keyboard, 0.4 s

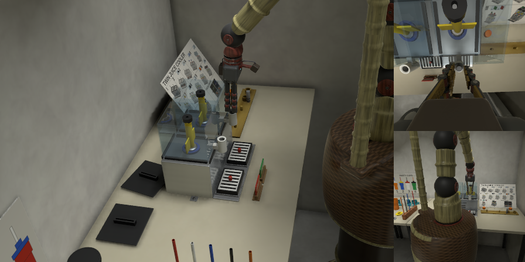R 40 919 1439, -6 100 2, 28 0 96, 24. Base. Camera 1164, -6 58 81, 100 10 0

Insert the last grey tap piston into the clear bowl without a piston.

> d28 r25 w32 z26
